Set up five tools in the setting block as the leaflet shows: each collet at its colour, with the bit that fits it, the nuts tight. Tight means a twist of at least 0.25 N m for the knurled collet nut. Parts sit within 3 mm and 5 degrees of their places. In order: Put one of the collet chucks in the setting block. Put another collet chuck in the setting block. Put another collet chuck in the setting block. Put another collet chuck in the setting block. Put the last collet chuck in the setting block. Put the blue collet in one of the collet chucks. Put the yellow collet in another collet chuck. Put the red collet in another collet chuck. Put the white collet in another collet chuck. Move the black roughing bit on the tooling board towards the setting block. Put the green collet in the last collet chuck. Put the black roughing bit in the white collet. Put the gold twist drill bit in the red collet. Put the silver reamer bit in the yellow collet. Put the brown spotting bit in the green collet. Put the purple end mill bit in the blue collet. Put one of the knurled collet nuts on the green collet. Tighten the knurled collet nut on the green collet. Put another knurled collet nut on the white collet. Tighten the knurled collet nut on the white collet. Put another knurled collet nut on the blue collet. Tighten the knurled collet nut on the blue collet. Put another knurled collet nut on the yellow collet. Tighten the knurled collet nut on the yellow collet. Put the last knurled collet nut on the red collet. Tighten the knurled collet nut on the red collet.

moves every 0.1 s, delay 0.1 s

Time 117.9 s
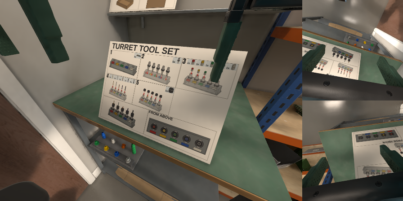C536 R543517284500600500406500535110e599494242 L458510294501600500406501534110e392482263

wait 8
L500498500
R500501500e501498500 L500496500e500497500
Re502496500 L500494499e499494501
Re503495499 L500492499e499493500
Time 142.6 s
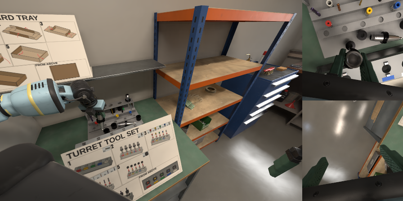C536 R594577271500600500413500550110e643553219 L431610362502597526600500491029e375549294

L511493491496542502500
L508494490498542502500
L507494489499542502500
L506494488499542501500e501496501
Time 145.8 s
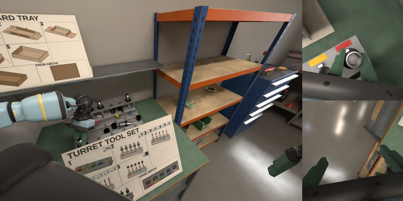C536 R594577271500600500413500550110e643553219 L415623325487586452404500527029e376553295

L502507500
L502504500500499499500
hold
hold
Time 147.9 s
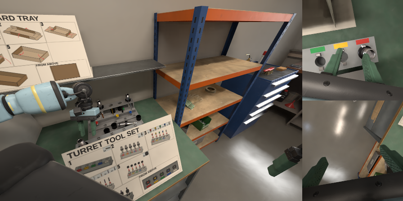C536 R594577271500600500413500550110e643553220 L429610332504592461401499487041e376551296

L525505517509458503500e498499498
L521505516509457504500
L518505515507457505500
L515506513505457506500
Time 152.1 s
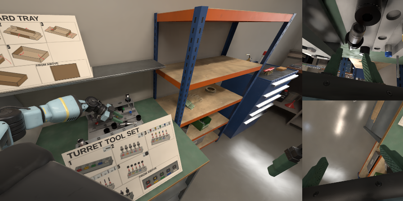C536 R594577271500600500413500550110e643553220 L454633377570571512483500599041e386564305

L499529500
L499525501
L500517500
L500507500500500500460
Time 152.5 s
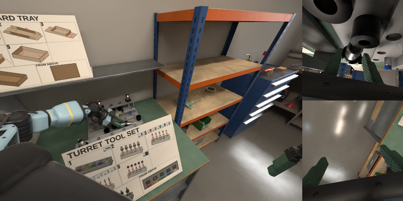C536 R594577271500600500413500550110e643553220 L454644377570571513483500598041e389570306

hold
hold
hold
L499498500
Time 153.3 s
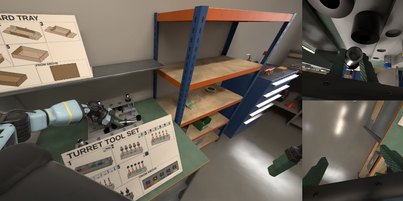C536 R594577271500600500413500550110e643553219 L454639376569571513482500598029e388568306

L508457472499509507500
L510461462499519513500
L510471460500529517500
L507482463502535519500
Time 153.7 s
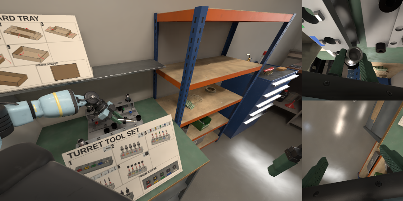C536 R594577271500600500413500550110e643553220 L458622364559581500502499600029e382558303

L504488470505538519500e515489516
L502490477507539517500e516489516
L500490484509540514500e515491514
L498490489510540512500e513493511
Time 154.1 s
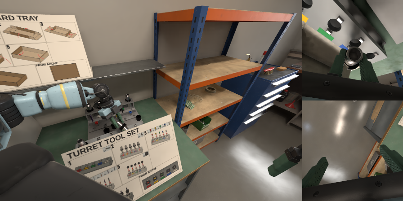C536 R594577271500600500413500550110e643553220 L459617352527594482556500583029e388553308

L497490493511540509500e510493508
L497490495511541507500e505493504
L497490496511541505500e501494501
L499490497512541503500e497495498
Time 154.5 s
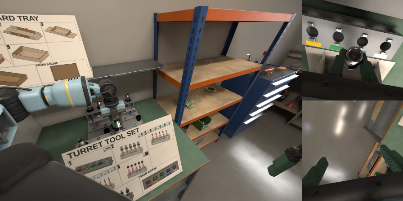C536 R594577271500600500413500550110e643553220 L457612349503600492596500527029e391549312

L500490497512541501500e493496494
L500490497511541499500e489497491
L501489496510541497500e486498488
L502492494509541496500e484500486
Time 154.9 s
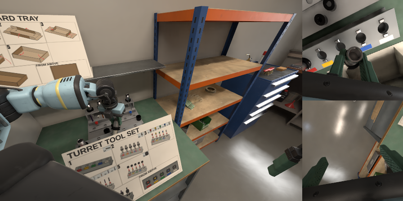C536 R594577271499600500413500550110e643553220 L457609348502600507596500473029e388548309

L503490494509541494500e484499484
L504492492507542493500e483500483
L504493490506542493500e484501483
L504494488505542492500e486502484
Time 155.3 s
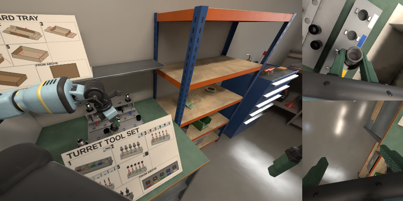C536 R594577271499600500413500550110e643553219 L459606345518597513561499421029e381548302

L503494488504542490500e487502484
L501496488503541488500e490502486
L496496493501537486500
L491496497499534484500
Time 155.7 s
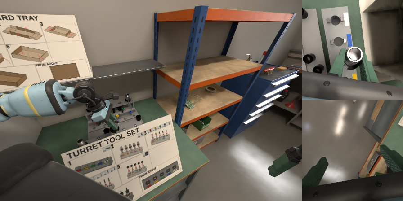C536 R594577271500600500413500550110e643553220 L460604340539592501504499400029e376549296

L486497501497531483500
L483496505496527482500
L483497506496521484500
L487500505496515488500
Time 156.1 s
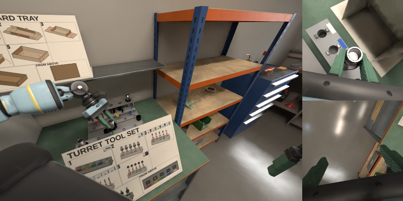C536 R594577271499600500413500550110e643553220 L453603341557578476462499408029e374551294

L491503504497510492500
L494505503498506495500
L497504501499503498500
hold
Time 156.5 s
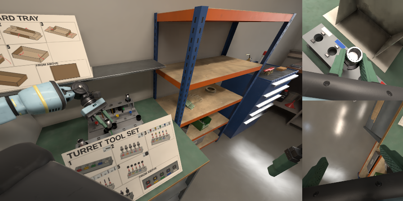C536 R594577271500600500413500550110e643553220 L450605343561571465450500414029e377553296

hold
hold
hold
L499512502
L498525503
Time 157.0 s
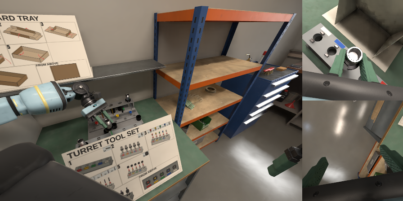C536 R594577271500600500413500550110e643553220 L450606343561571464449500414029e377553297

L499533502
L500533501
L500527500
L499517500e504502505
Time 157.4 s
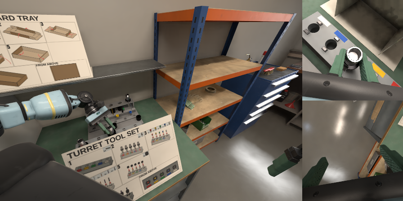C536 R594577271500600500413500550110e643553220 L449621343561571464449500414029e379557299

L500509500
L500505500
L500502500
hold
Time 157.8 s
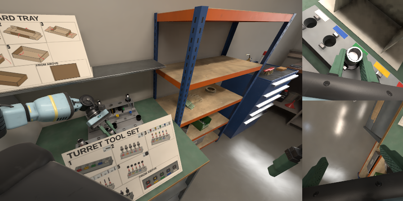C536 R594577271500600500413500550110e643553220 L449625343561571464449500414029e380558300

hold
L500500501
L500500500500500499515
hold
L500500500500500500500
hold
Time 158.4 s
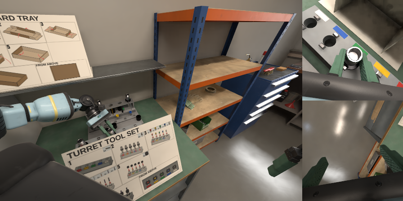C536 R594577271499600500413500550110e643553220 L449625343561571464449500414029e380558300

hold
hold
hold
hold
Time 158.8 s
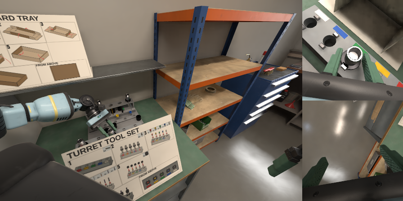C536 R594577271499600500413500550110e643553220 L449625343561571464449500414044e380558300

L500497500
L500486500
L500475500
L502474500501498501500
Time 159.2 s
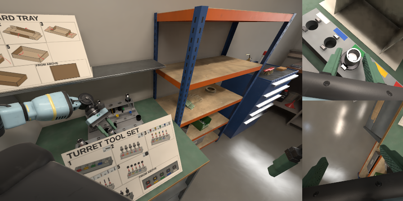C536 R594577271500600500413500550110e643553220 L449621343561571464449500414044e379557300

L504477502502494503494
L508483507503484508500
L511488514504474513500
L509493522503466514500
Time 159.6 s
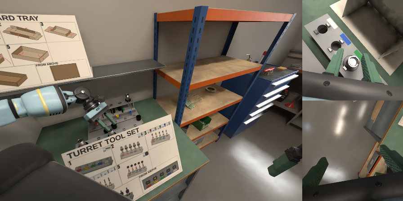C536 R594577271500600500413500550110e643553220 L452612345559577477465499406038e376553296

L504497528502462513500
L497500532500459510500
L492501534499457506500
L488502534499456503500
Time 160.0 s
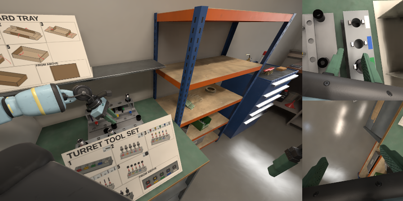C536 R594577271499600500413500550110e643553220 L452611360546588514530500405038e375551295

L486502532500456500500e501497501
L483502530502457498500e500497500
L480501528504458496500e499499499
L477502526507460496500
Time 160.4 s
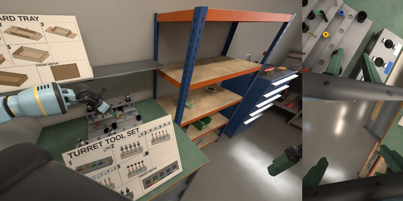C536 R594577271500600500413500550110e643553220 L446611372532586538576500436038e376551295

L474500526509461496500
L471500524512461496500
L468500524514461498500
L463501523516460500500
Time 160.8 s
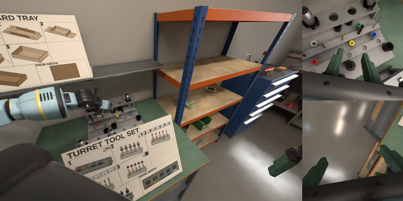C536 R594577271500600500413500550110e643553220 L434611382507577563599500489038e375552295

L459501522518460503500
L456501521518460506500
L455500519518460508500
L454500517517461511500
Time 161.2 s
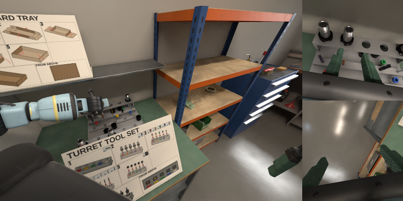C536 R594577271500600500413500550110e643553220 L416611392462558572589500546038e381556301

L455501514515461514500e540515532
L460503511512465514500e543510531
L468506509508474512500e540506526
L478507506504483508500e529504517
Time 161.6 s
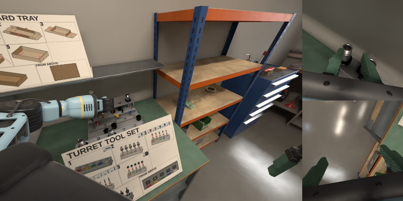C536 R594577271500600500413500550110e643553220 L398612398420533551554499584038e396562314

L490503502e515502508
L497501499
hold
hold
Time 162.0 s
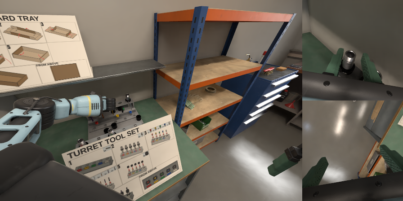C536 R594577271500600500413500550110e643553220 L394613400414527543545499589038e404563318

hold
L493511504e505501503
L485523507e511502505
L482526508e513505506
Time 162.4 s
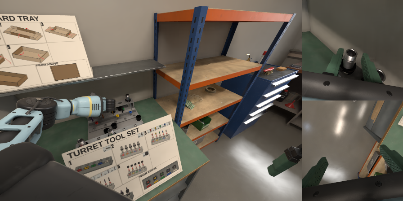C536 R594577271499600500413500550110e643553220 L391619401414527543545500589038e406564320

L485521508
L491515504
L496506501500500500462
L498501501
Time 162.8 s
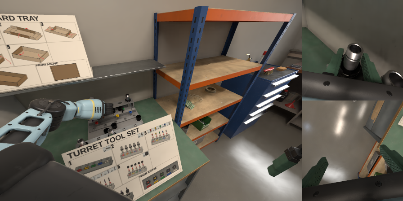C536 R594577271500600500413500550110e643553220 L387625403414527543545500589038e409566320

hold
hold
L500499500
L500489500
L500476500
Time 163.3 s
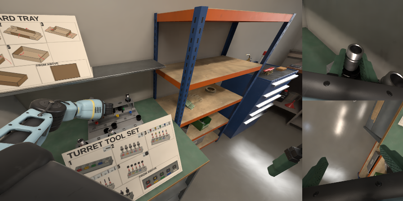C536 R594577271500600500413500550110e643553220 L386625403414527543545500589029e409566320

L500466500
L501467499
L500472500
L500478500500500500500
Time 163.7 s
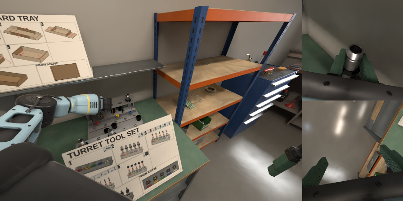C536 R594577271500600500413500550110e643553220 L387613403414528543545500589029e404560319

L505483497500503499500
L510486494499506498500
L518490490497512496500
L526494486496517494500
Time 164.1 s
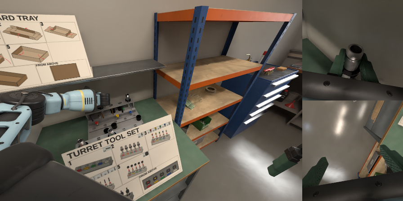C536 R594577271500600500413500550110e643553219 L389606402417530547549500587029e399555316

L538498481494524493500
L550502479492530492500e471490476
L558505479490534492500e476491478
L563507480488537493500
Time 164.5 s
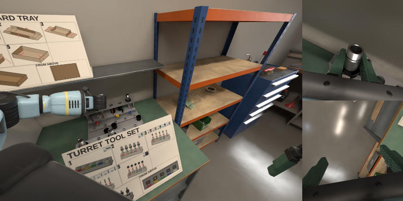C536 R594577271499600500413500550110e643553220 L405605395441543568576500565029e386551307

L563506483489540495500
L561502486491541497500
L558499489492542499500
L554497491493542500500e496493495
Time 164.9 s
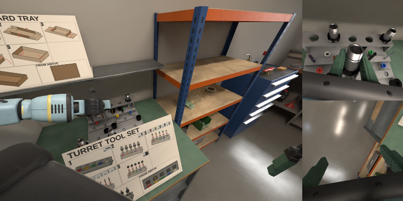C536 R594577271499600500413500550110e643553220 L431608387489559580599500513029e379550299

L547498494493537501500
L540499496494532502500
L534499496495529502500e509487510
L524499495497525501500e508487508
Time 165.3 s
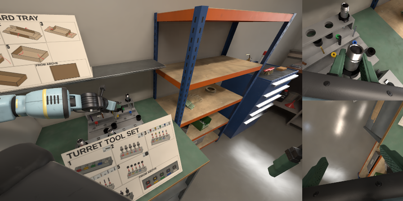C536 R594577271500600500413500550110e643553220 L451608384530567567591500459029e379546299

L516498495500521500500
L513499495501519499500
L510500493501518498500
L503499491503516496500e493511493
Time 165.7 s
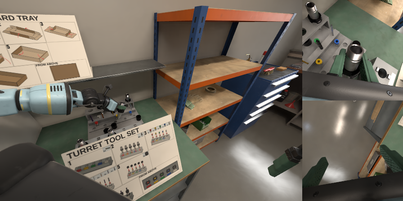C536 R594577271500600500413500550110e643553220 L460608382550569552573500431029e381543302

L497498489505515494500e488518487
L494498488505514494500e488518486
L494497488505514494500
L493498486505515493500
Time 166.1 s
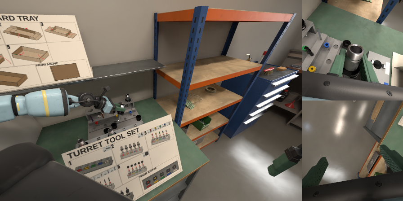C536 R594577271500600500413500550110e643553220 L460608378566562543555499417029e377548298

L491495484504516492500
L489495482504517492500
L489496481504518492500
L487496476503522491500
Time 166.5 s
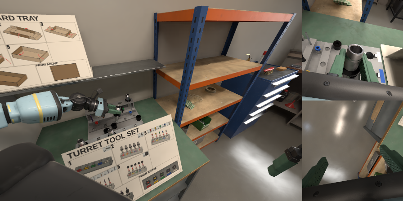C536 R594577271499600500413500550110e643553220 L456607371580552529534499406029e374553292

L483494468502529490500
L480493461501535490500
L479494458500539491500
L478495458499539493500
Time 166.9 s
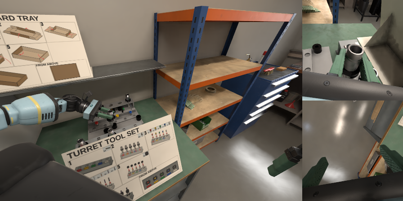C536 R594577271499600500413500550110e643553220 L448605358592539494494500400029e374555293

L478496460498538495500
L480498464498535496500e517503520
L483499470498529497500
L486501477498523498500
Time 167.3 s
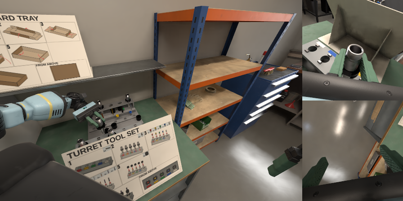C536 R594577271500600500413500550110e643553220 L439604341578531445442501418029e381558301

L490504483498517500500
L494505490499511500500
hold
L499500498
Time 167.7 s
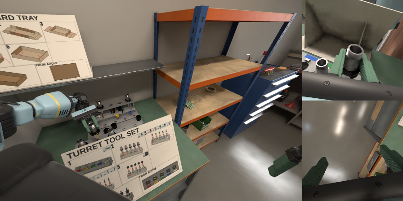C536 R594577271500600500413500550110e643553219 L434605333562528426423501436029e384559304

hold
hold
L500513500
L500526499
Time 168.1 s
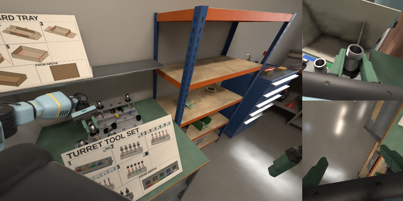C536 R594577271500600500413500550110e643553220 L434605333561528426423501437029e384559304

L500534499499499500500
L500534500
L500527500
L500517500
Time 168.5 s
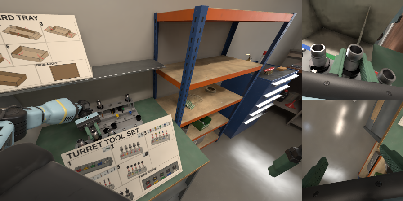C536 R594577271500600500413500550110e643553219 L434619332562527426423500436029e388565307

L500510500
L500506500
L500503500
hold
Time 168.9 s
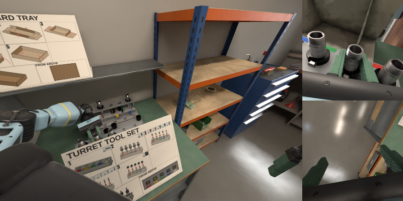C536 R594577271500600500413500550110e643553220 L434624332562527426423500436029e391569308

hold
hold
L500501500
L500501500501500500515
hold
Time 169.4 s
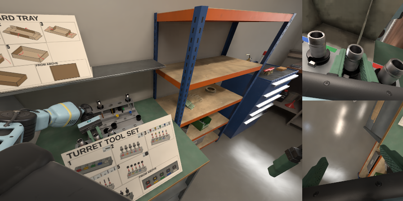C536 R594577271499600500413500550110e643553220 L434624333561527426423500436029e391569308

L500500500500500500500
hold
L499499501
L492497509
L486494517e514500510
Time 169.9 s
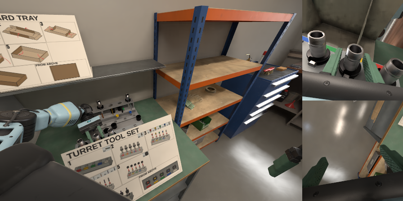C536 R594577271500600500413500550110e643553220 L434624333561528426423500436044e391569308

L487495520502497501500
L491497520504493503504
L497502523508484509500
L503505528511474515500
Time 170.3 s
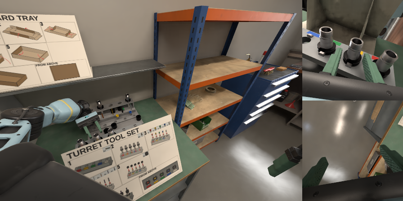C536 R594577271499600500413500550110e643553220 L429623341564531430426500432047e395569311

L508506531512467518500
L513507532510464519500
L518505532507462520500
L522504531504462519500
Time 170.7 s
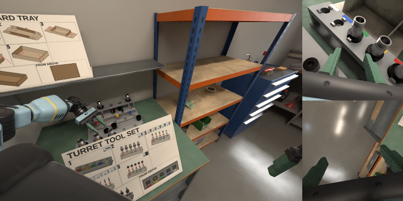C536 R594577271499600500413500550110e643553220 L432626354576558469463499407048e382560302

L522501527502465515500e489485488
L521500523500469511500e495488495
L519499521500471508500e499491500
L515500518499473506500
